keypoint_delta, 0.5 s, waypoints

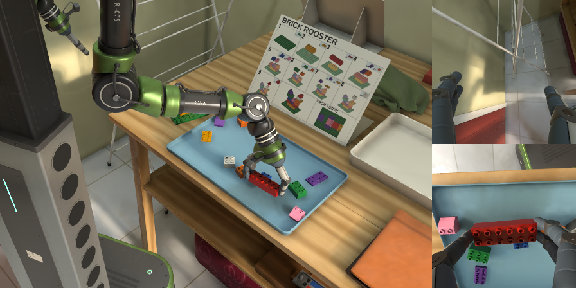R 169 895 856, 1 100 0, -76 1 65, 89, tips 0 -53 145, 12 54 147, -12 53 146. L -465 757 1407, 15 74 65, 57 47 -67, 126, tips 0 75 145, 12 -74 147, -12 -74 147. Base. Camera 951, 2 66 75, 100 -4 0

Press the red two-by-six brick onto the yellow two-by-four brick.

R452492628603436587609498524t500532496i500474498m500471498 L500500500 B500500500
